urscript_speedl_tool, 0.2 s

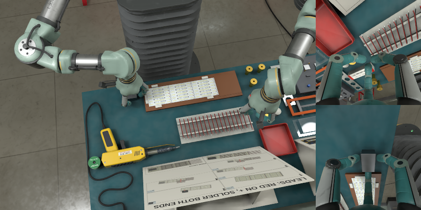R -115 934 428, 0 100 0, 37 0 93, 46, tips 0 -31 146, 27 15 147, -26 15 147. L 322 891 339, 0 100 1, -98 0 -17, 13, tips 0 14 133, 13 -7 133, -13 -7 133. Base. Camera 951, -2 92 38, 100 2 0

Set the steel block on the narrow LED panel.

speedl(in_tool([0.000, 0.000, 0.000, 0.00, 0.00, 0.00]), a=5) # right
rq_move(222) # right
set_thumb([0.000, 0.019, 0.000]) # right
set_index([-0.017, -0.009, 0.001]) # right
set_middle([0.017, -0.009, 0.001]) # right
speedl(in_tool([0.000, 0.000, 0.000, 0.00, 0.00, 0.00]), a=5) # left
rq_move(231) # left
set_thumb([0.000, 0.000, 0.000]) # left
set_index([0.000, 0.000, 0.000]) # left
set_middle([0.000, 0.000, 0.000]) # left
set_base([0.000, 0.000, 0.00])
